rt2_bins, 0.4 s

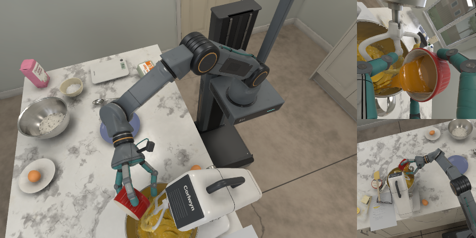R 434 -604 275, 97 -1 -25, 9 -91 41, 86, tips 0 -46 147, 47 22 147, -51 23 147. Camera 554 -512 813, -50 15 -85, 33 94 -3

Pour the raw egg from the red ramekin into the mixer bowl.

0 127 131 128 113 117 128 126 128 126 128 130 129 128 127 129 128
